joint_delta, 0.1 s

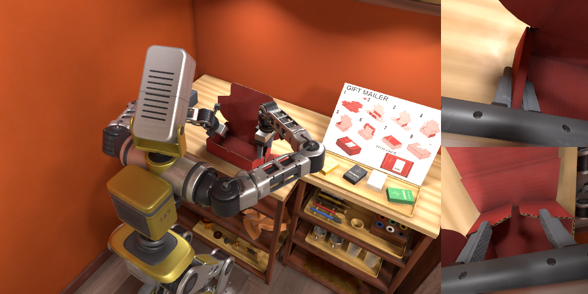R joints 95 32 -97 90 -86 85 -31, 481 -130 82, 1 1 -100, -100 2 -1, 71. L joints 69 35 -81 105 -138 78 -111, 523 112 26, 54 -2 -84, -4 -100 0, 9. Torso joints 316. Base. Camera -462 -555 1036, 61 42 -67, 55 -83 -2

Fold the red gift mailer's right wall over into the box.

R490497491500493494500501 L485494488479491485502515 T498
